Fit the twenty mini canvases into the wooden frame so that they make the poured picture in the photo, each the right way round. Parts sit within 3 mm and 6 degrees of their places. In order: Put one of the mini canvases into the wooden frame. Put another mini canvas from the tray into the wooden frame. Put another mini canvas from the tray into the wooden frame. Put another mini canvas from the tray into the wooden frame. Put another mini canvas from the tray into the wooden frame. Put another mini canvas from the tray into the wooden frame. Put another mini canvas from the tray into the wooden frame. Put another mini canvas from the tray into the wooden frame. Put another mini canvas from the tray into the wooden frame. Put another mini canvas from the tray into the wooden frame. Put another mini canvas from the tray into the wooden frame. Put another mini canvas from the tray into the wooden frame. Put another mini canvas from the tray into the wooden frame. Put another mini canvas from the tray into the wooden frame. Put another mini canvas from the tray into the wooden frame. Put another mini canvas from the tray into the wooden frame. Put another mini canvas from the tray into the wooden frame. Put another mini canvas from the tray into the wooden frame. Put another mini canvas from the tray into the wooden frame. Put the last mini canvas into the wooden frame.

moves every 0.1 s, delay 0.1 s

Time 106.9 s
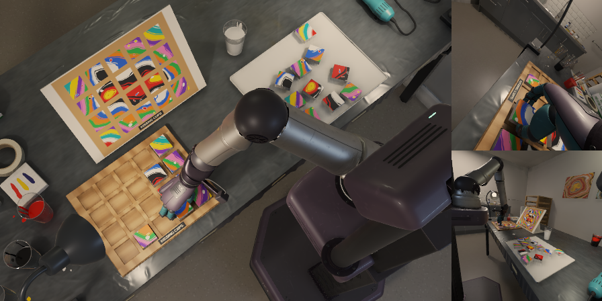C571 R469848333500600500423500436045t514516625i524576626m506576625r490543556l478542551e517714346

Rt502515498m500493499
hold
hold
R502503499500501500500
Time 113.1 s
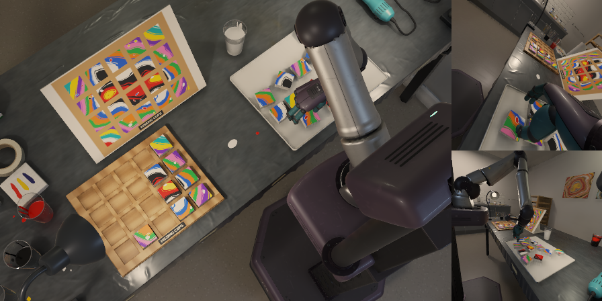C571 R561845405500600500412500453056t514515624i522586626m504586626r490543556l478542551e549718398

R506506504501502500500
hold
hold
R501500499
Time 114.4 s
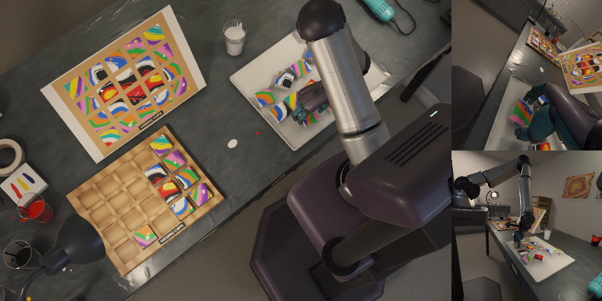C571 R563853407500600500411500455057t515511624i524583626m506583626r490540566l479539560e549724404

R500505499500500500500
hold
hold
hold
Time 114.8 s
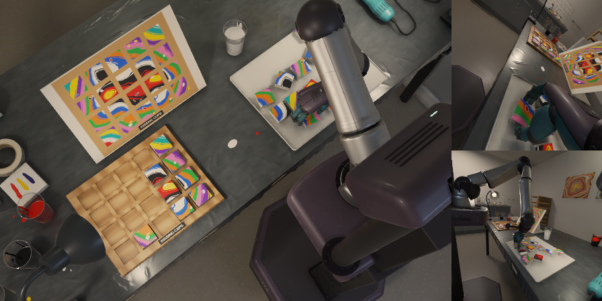C571 R563854407500600500411500455057t515511624i524583626m506583626r490540566l479539560e549726405

hold
Rt500505500i500495500m500495500
hold
Rm500494500
Rt500504500i500495500m500494500
Rt500499500i500494500m500499500
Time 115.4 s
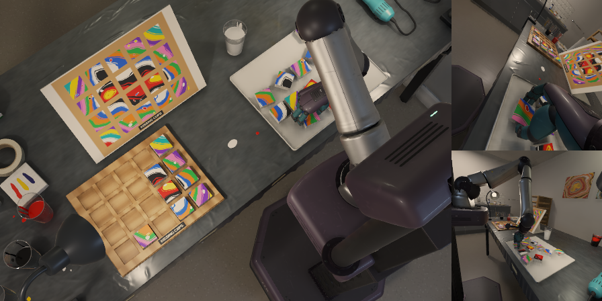C571 R563854407500600500411500455049t515515624i524578626m506578626r490540566l479539560e549726405

hold
Rt500505500i500499500m500497499
Rt501513498i500498499m500494498r500500497l500500498
Rt501518498i499495499m500492498l501500497
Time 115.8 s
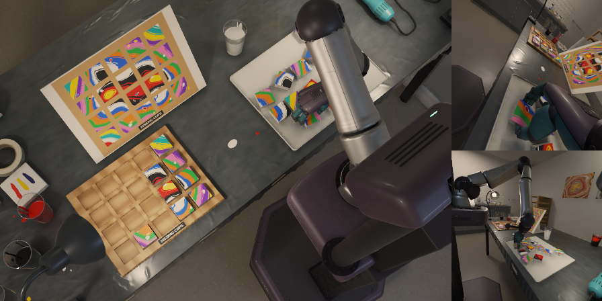C571 R563854407500600500411500455047t515514625i524576626m506576626r490540566l479539560e549726405

Rt501516498r500500497
Rt501515498i499492499m500491498r500500497l501501497e504498501
Rr500500497e518491503
Rr500500497l500500498e531487505
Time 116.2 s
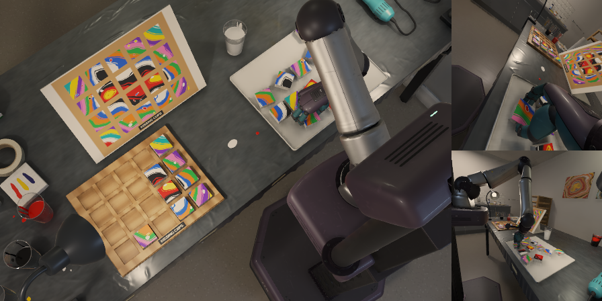C571 R563854407500600500411500455045t515516624i524576626m507576625r490540561l479540555e551725405

Rr500500497l500500498e539483505
Re542484504
R501499500r500501497l500501498e542486503
R501494500e533486499
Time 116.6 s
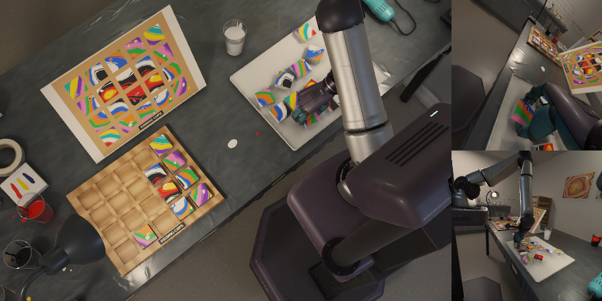C571 R563854407500600500411500455045t515516624i524576626m507576625r490540559l479540553e564720407

R501488500e519485494
R499479498500502500500r499501499l500501498e507480486
R496472496500505500500
R485471488500510500500
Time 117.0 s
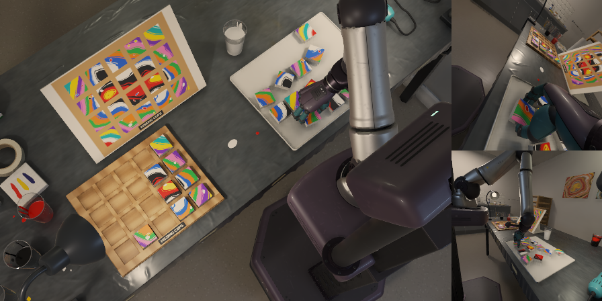C571 R563850407500600500410500456045t515516624i524576626m507576625r490541557l478541552e569713403

R472476477500514500500r500502499
R457484467500517500500
R448490460500517500500
R444494457500518500500
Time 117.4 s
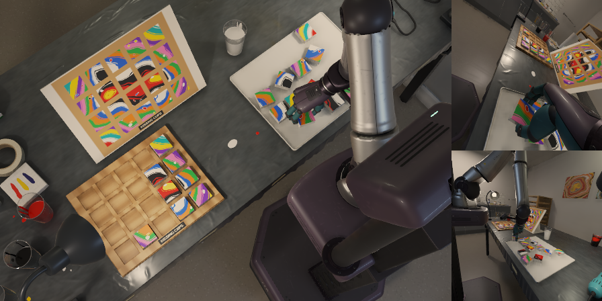C571 R553843400500600501404500470045t515516624i524576626m507576625r490543556l478542551e566705394

R443497455500518500500
R443498454500518501500
R443499454500518501500
R443499454500518501500
